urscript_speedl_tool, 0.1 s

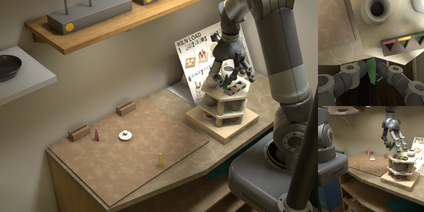R 253 896 1338, 1 100 1, 90 -2 44, 9, tips 0 -17 176, 30 99 175, 0 15 178, -30 99 175. Base. Camera 1163, 0 60 80, 100 -1 0

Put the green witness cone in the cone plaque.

speedl(in_tool([0.097, 0.214, 0.026, 0.00, 0.02, 0.47]), a=5)
rq_move(255)
set_thumb([0.000, 0.000, 0.000])
set_index([0.000, 0.000, 0.000])
set_middle([0.000, 0.000, 0.000])
set_ring([0.000, 0.000, 0.000])
set_base([0.000, 0.000, 0.00])
